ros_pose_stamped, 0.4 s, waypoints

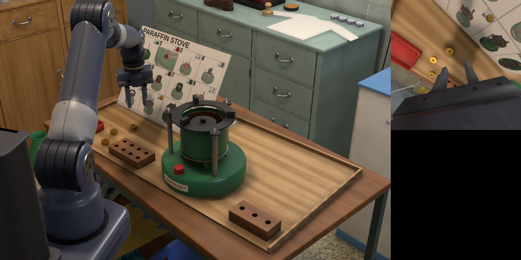R 622 83 121, 0 0 -100, 54 -84 0, 39. Base. Camera -803 -616 946, 81 28 -51, 32 -95 -2
pose: {position: {x: 0.6220, y: 0.0833, z: 0.1212}, orientation: {x: 0.959, y: 0.282, z: -0.001, w: 0.001}}
gripper: {position: 0.0393}
base: {forward: 0.0000, left: 0.0000, turn_left: 0.000}

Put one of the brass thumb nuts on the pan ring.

pose: {position: {x: 0.6343, y: 0.1104, z: 0.0575}, orientation: {x: 0.939, y: 0.345, z: 0.001, w: 0.001}}
